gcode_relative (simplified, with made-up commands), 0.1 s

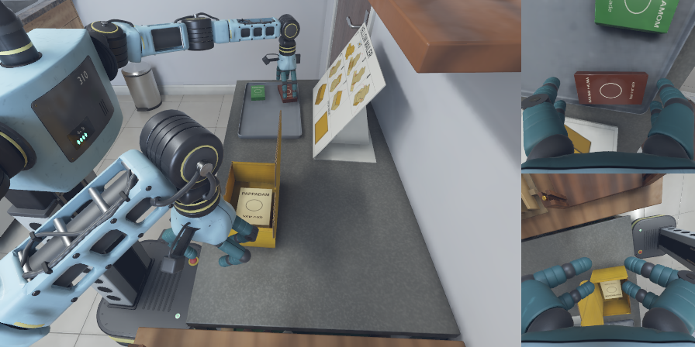R 449 -256 1072, 0 0 -100, -99 16 0, 36, tips 19 -26 110, 19 26 111, -19 26 111, -19 -26 110. L 530 564 906, -1 0 -100, -25 97 0, 112, tips 18 72 127, 19 -71 128, -19 -72 128, -19 72 128. Base. Camera 564 -476 1494, -10 69 -72, 99 11 -4

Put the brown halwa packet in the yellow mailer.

T1 G91 G1 X0.0 Y0.0 Z0.0 A0.0 B0.0 C0.0 S36.2
T2 G91 G1 X0.2 Y0.2 Z-6.1
T2 M100 (thumb) 0.0 6.5 -1.7
T2 M100 (index) 0.0 -10.2 -2.6
T2 M100 (middle) 0.0 -10.0 -2.5
T2 M100 (ring) 0.0 8.1 -2.5
